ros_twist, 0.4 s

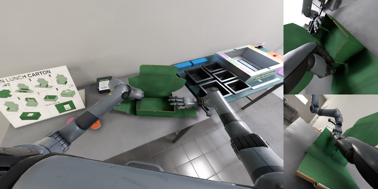R 531 -188 803, -4 60 -80, -5 79 61, 27, tips 58 103 74, 33 141 99, 6 153 101, -22 143 99. L 534 101 854, 33 6 -94, -16 99 0, 2, tips 17 -39 123, 24 -56 125, 6 -58 124, -14 -60 121. Base. Head 8 52. Camera 122 11 1446, 61 9 -79, 14 -99 0

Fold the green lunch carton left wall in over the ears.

right_twist: {linear: {x: 0.000, y: 0.000, z: 0.000}, angular: {x: 0.00, y: 0.00, z: 0.00}}
right_gripper: {position: 0.024}
right_thumb: {thumb_x: 0.000, thumb_y: 0.000, thumb_z: 0.000}
right_index: {index_x: 0.000, index_y: 0.002, index_z: -0.004}
right_middle: {middle_x: 0.000, middle_y: 0.000, middle_z: 0.000}
right_ring: {ring_x: 0.001, ring_y: 0.003, ring_z: -0.003}
left_twist: {linear: {x: -0.001, y: -0.001, z: 0.002}, angular: {x: 0.00, y: 0.00, z: 0.00}}
left_gripper: {position: 0.026}
left_thumb: {thumb_x: 0.000, thumb_y: 0.040, thumb_z: 0.001}
left_index: {index_x: 0.003, index_y: -0.034, index_z: 0.001}
left_middle: {middle_x: 0.000, middle_y: -0.032, middle_z: 0.000}
left_ring: {ring_x: -0.003, ring_y: -0.032, ring_z: 0.000}
cmd_vel: {linear: {x: 0.000, y: 0.000}, angular: {z: 0.000}}
head: {pan: 0.00, tilt: 0.00}
